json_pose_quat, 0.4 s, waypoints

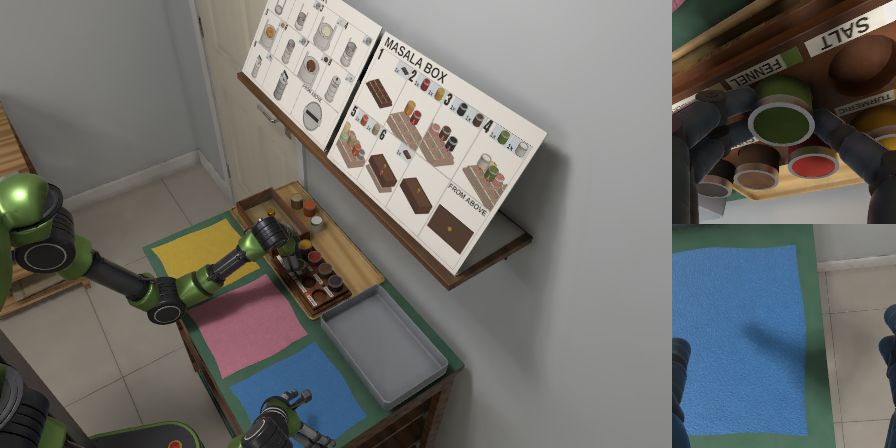R 598 -162 133, 53 21 -82, 37 -93 0, 126, tips 0 -75 146, 12 74 147, -12 74 147. L 648 359 56, 27 -5 -96, 19 98 0, 34, tips 0 26 145, 12 -26 146, -12 -25 146. Base. Camera 554 -700 1343, 14 68 -72, 98 -20 0
{"right": {"position": [0.598, -0.162, 0.133], "rotation": [0.057, -0.937, -0.178, -0.294], "gripper": 0.126, "thumb": [0.000, -0.075, 0.146], "index": [0.012, 0.074, 0.147], "middle": [-0.012, 0.074, 0.147]}, "left": {"position": [0.648, 0.359, 0.056], "rotation": [0.140, 0.092, 0.986, -0.013], "gripper": 0.034, "thumb": [0.000, 0.026, 0.145], "index": [0.012, -0.026, 0.146], "middle": [-0.012, -0.025, 0.146]}, "base": [0.000, 0.000, 0.000]}

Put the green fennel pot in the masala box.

{"left": {"rotation": [0.140, 0.092, 0.986, -0.012], "gripper": 0.035, "thumb": [0.000, 0.027, 0.145], "index": [0.012, -0.027, 0.146], "middle": [-0.012, -0.027, 0.146]}}
